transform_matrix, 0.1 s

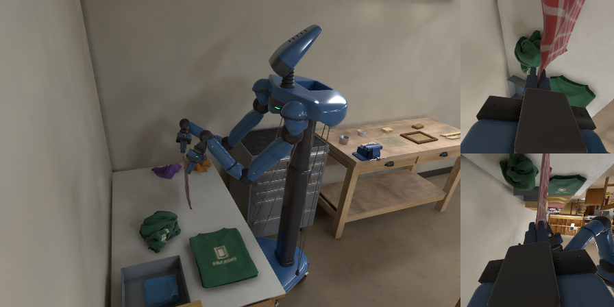R 577 -249 316, 17 88 -44, -97 7 -24, 6. L 577 6 316, 47 9 -88, -88 3 -47, 6. Base. Camera 733 1431 1206, -24 -85 -48, -97 25 3
right matrix: 0.178 -0.968 0.175 0.577 -0.466 0.074 0.882 -0.249 -0.867 -0.238 -0.438 0.316; gripper: 0.006
left matrix: 0.018 -0.882 0.471 0.577 -0.996 0.028 0.090 0.006 -0.092 -0.470 -0.878 0.316; gripper: 0.006
base: 0.000 0.000 0.000

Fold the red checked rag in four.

right matrix: 0.180 -0.968 0.176 0.577 -0.466 0.074 0.882 -0.249 -0.867 -0.240 -0.437 0.316; gripper: 0.005
left matrix: 0.018 -0.882 0.472 0.577 -0.996 0.028 0.090 0.006 -0.092 -0.471 -0.877 0.316; gripper: 0.004
